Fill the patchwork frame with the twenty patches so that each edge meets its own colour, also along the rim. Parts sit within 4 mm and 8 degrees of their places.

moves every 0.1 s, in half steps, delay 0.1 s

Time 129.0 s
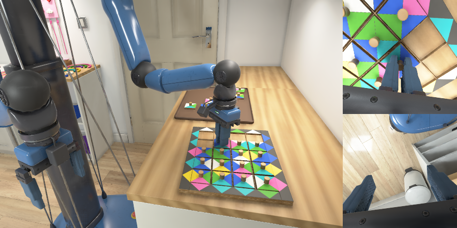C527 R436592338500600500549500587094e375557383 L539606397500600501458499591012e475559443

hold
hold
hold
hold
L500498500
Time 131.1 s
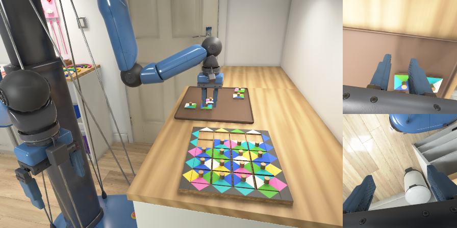C527 R436592338500600500549500587094e375557383 L537598456499600499403499526033e462562458

L500504578502466499500
L500508559503474501500
L498516539503484501500
L499522522502492499500
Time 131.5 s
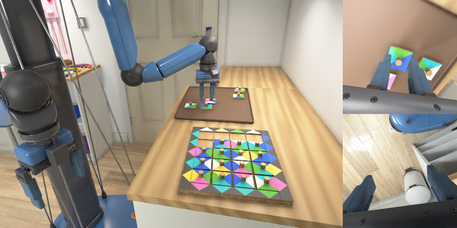C527 R436592338500600500549500587094e375557383 L537599472499600500400499503033e461562460

L501516509500496500500
hold
hold
hold
L500516500
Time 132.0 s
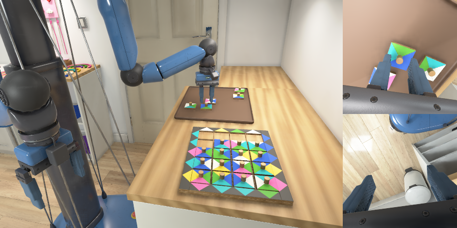C527 R436592338500600500549500587094e375557383 L537602474499600500400499500033e461562461

L498530501
L498526501
L500516500500500500474
hold
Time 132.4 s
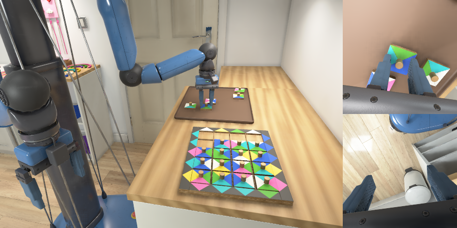C527 R436592338500600500549500587094e375557383 L537606474499600500400499500033e460563460

hold
L500500500
hold
hold
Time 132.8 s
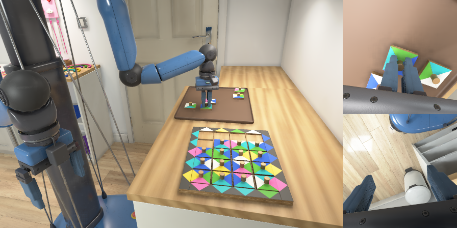C527 R436592338500600500549500587094e375557383 L537607474499600500400499500013e460563460

L500496500
L500480500
L500462500500502500500
L500458496500506500500
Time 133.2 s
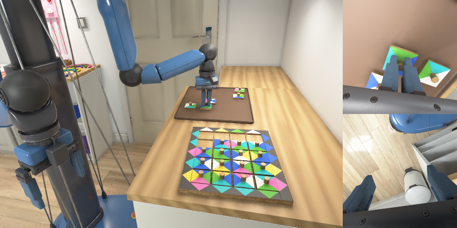C527 R436592338500600500549500587094e375557383 L537605474499600500400499500013e460563460

L500464488500514500500
L496476479500526500500
L495486470500536500500
L494494461500548500500
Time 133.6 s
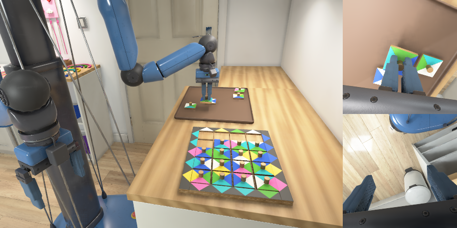C527 R436592338500600500549500587094e375557383 L536598471500600500401500512013e461562460

L493498452500558500500
L491500449500564500500
L492500446500566500500
L492500446498566501500
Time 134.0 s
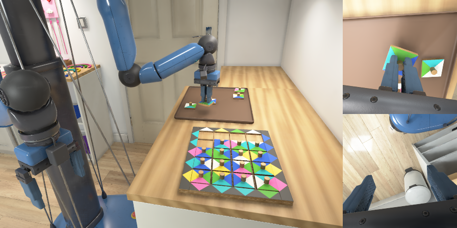C527 R436592338500600500549500587094e375557383 L535597461500600501415499552013e459563459

L492500446498566501500
L492500446500566500500
L492500446500566500500
L492498446498566501500
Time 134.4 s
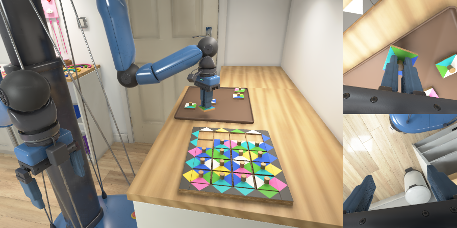C527 R436592338500600500549500587094e375557383 L533597450500600501446499584013e458563458

L492498446498566501500
L493500448500566500500
L493500448499566498500
L492500446497566499500
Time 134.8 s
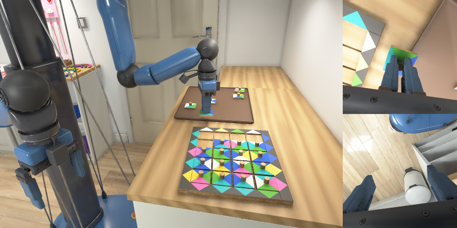C527 R436592338500600500549500587094e375557383 L531597437500600501501499600013e458563457

L492500446498566501500
L492498446500566500500
L492498446500566500500
L492500446500566500500
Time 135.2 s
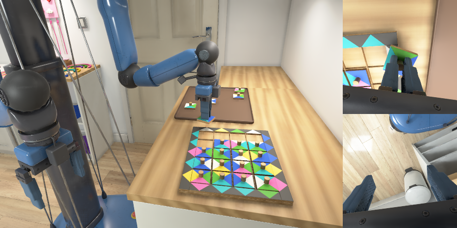C527 R436592338500600500549500587094e375557383 L529597424501600501550499586013e460563456

L492500446498566501500
L492498446498566501500
L492498446500566500500
L492500450500562500500
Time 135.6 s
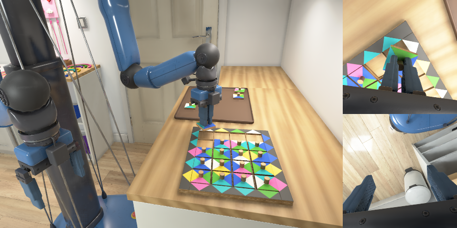C527 R436592338500600500549500587094e375557383 L528597412500600500587500550013e463562452

L493500455500556500500
L495504463498546501500
L496512472498536501500
L497524481499524498500
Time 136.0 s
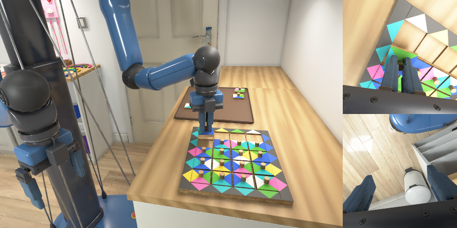C527 R436592338500600500549500587094e375557383 L526598402500600500600500509013e465561449

L498534489499512498500
L500524496
L500506500500502500500
hold
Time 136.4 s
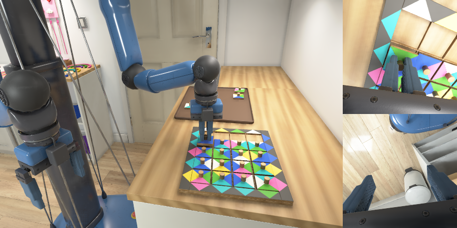C527 R436592338500600500549500587094e375557383 L526603399501600500600499497013e465561449

hold
L500506500
L500510500
L498508501
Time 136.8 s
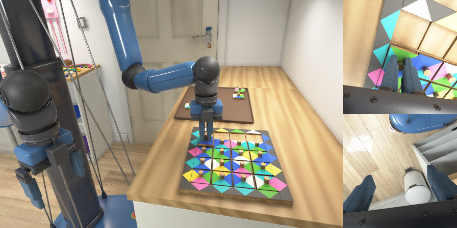C527 R436592338500600500549500587094e375557383 L526604399501600500600499496013e465561449

L497504499
L497506499
L498508501
hold
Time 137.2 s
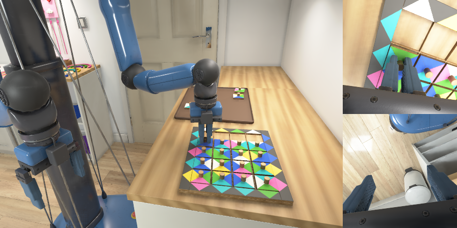C527 R436592338500600500549500587094e375557383 L525606399501600500600499497013e464562449

L500502500500500500521
hold
L500500500
hold
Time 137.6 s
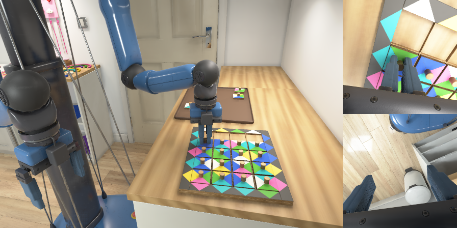C527 R436592338500600500549500587094e375557383 L525606399501600500600499496013e464562449

hold
hold
L500498500
L500484500
